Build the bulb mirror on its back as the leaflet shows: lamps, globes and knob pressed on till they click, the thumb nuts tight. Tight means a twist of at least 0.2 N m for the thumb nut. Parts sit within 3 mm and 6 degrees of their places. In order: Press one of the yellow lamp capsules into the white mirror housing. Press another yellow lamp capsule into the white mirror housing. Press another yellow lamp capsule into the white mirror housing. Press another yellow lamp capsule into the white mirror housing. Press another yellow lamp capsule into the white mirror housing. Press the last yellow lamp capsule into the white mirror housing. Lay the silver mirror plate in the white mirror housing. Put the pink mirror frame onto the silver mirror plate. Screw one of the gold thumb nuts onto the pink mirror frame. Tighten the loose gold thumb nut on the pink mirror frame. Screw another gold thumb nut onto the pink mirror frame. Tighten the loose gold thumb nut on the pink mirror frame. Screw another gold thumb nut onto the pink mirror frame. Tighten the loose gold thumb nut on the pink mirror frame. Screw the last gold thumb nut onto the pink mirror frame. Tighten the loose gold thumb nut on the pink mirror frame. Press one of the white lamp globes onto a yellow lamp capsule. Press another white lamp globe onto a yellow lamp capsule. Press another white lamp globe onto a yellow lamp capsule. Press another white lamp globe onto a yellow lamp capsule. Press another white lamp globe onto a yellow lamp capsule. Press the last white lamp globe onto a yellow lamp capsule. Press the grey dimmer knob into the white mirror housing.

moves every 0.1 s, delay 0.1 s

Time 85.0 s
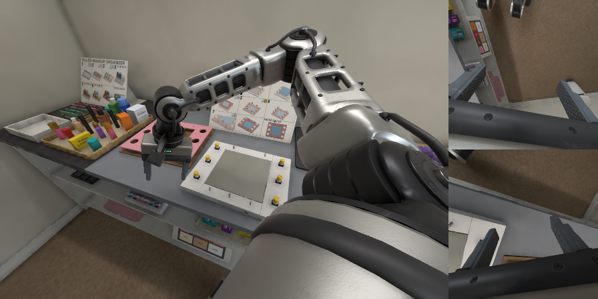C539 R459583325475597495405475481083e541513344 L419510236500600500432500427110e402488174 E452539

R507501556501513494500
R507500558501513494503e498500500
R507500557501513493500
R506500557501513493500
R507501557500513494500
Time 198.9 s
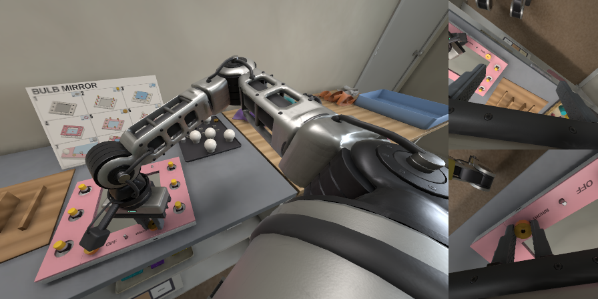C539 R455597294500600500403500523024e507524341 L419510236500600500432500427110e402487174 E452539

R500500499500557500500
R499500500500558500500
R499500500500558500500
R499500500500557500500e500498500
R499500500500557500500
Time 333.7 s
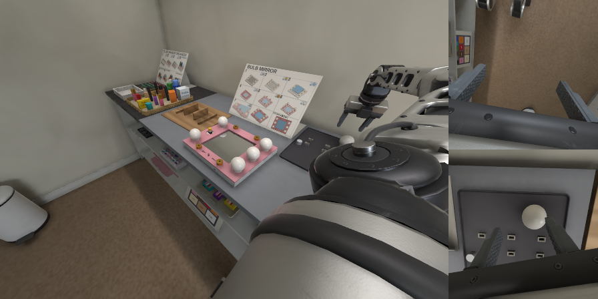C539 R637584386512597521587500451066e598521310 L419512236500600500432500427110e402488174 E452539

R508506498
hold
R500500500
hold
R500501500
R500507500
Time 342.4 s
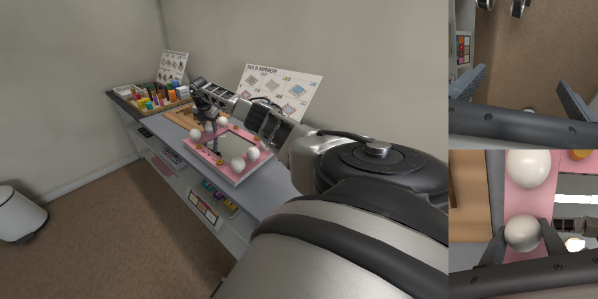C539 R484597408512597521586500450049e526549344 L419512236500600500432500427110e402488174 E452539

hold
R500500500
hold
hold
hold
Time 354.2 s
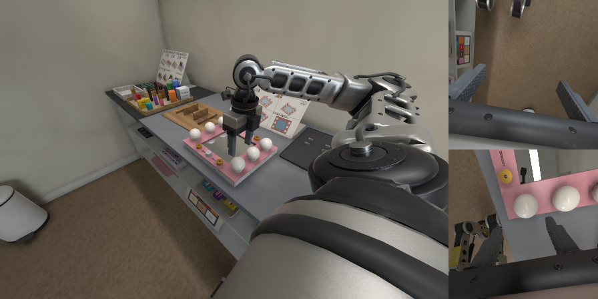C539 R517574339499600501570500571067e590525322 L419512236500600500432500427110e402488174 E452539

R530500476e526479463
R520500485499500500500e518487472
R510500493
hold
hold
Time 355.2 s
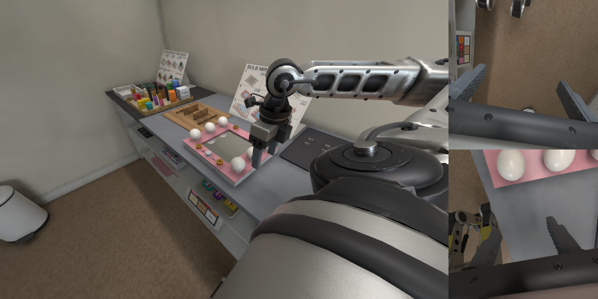C539 R528574330500600500570500571070e598518310 L419512236500600500432500427110e402488174 E452539

hold
hold
hold
hold
hold
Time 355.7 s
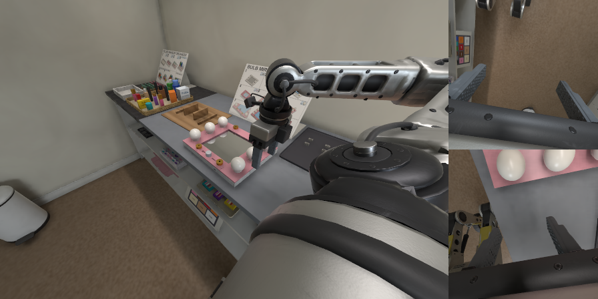C539 R528574330500600500570500571070e598518310 L419512236500600500432500427110e402488174 E452539

done
